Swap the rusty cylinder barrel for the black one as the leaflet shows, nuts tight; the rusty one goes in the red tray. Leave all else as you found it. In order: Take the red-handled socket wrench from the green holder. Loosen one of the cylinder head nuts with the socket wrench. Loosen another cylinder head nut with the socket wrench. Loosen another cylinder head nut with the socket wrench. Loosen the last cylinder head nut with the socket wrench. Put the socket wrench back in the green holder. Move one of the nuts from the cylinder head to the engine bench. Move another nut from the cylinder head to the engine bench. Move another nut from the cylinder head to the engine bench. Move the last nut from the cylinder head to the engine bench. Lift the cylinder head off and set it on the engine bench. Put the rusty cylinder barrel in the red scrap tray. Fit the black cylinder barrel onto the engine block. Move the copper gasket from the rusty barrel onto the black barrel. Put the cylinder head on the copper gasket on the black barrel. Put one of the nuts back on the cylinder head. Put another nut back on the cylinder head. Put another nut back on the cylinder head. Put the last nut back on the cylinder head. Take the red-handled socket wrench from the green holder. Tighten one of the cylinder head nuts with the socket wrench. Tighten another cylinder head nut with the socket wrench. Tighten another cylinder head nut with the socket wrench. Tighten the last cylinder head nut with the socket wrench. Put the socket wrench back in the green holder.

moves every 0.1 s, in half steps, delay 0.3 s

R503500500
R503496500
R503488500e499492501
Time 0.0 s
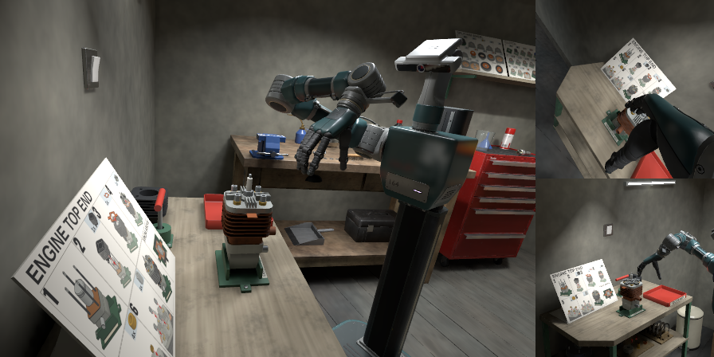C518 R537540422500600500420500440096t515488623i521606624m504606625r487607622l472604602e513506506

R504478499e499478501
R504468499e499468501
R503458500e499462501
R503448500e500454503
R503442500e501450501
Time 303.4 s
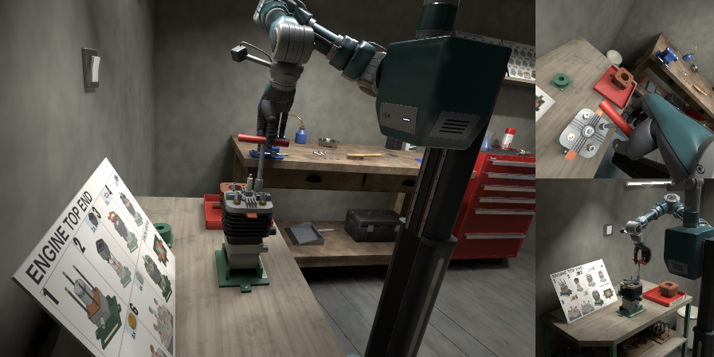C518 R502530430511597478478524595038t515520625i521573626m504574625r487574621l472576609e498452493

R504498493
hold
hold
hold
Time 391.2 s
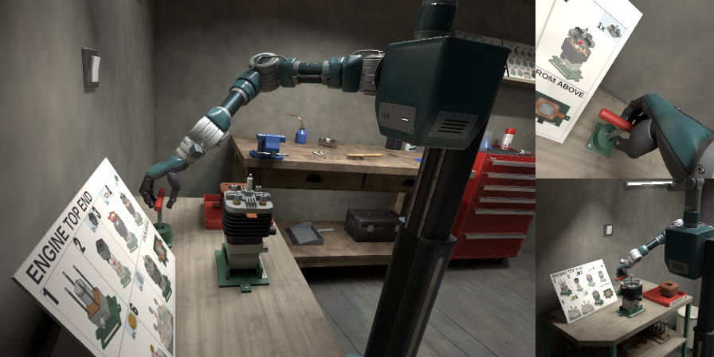C518 R435583442498600497401497483029t516525624i521569625m504569626r488569621l472579609e496491510

Rl500496500
Rl500498500
hold
hold
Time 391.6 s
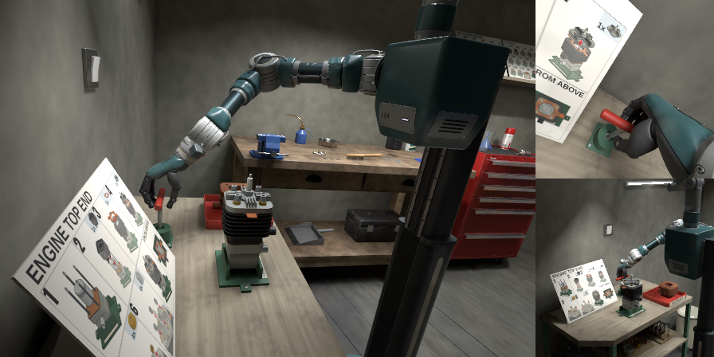C518 R435583442498600497401497483030t515524624i521569625m504569626r488570621l472573609e496491510

hold
R501486499t500497500i500503501m500503500r500503500l500503500
R501470499t500491500i500509501m500509500r500509500l500509500
R504458499t500486500i500514500m500514499r500512500l500511500
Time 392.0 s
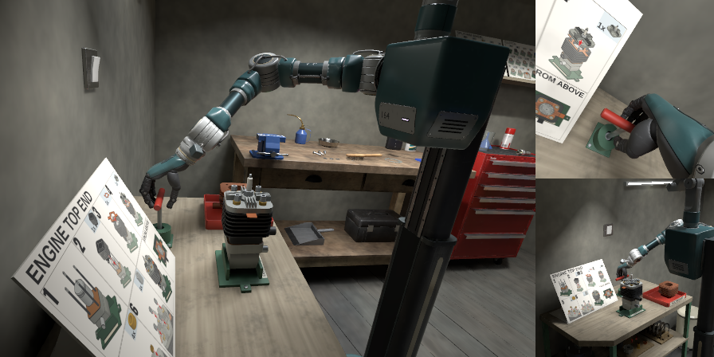C518 R435583442498600497401497483030t515524624i521569625m504569626r488570621l473572609e496491510

R510454499t500483500i500517500m500516500r500514500l500515499
R518454499t500483500i500517500m500517500r500516500l500515497
R531454498r500513500
R548446498
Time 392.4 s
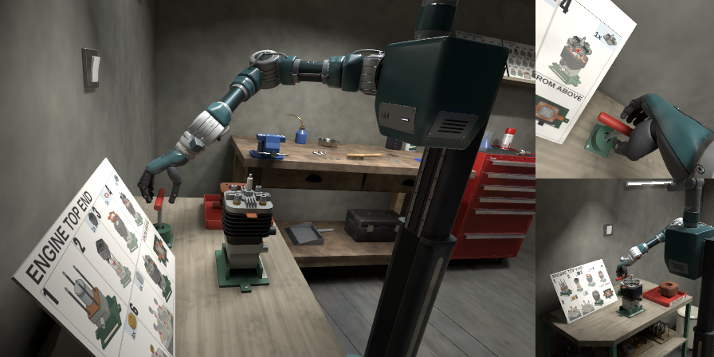C518 R435578442498600497401497483046t515517624i521577626m504578625r488578622l473580610e497488511

R562436498
R571428499l500501500
R574426499e522458534
R569428497e522458532
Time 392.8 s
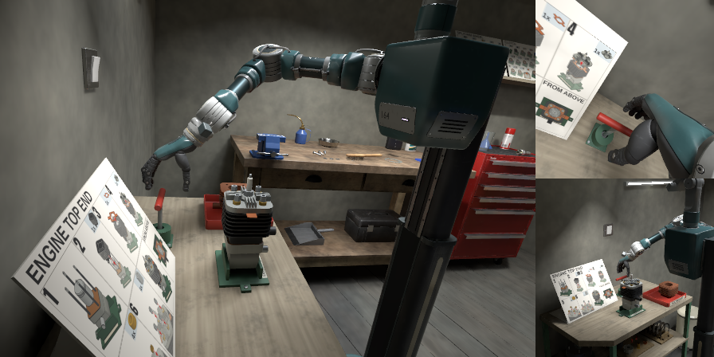C518 R442566442498600497401497483079t515500624i521594626m504594626r488594622l473595607e500481518

R565434496e519464523
R550450497
R534466498
R516484499
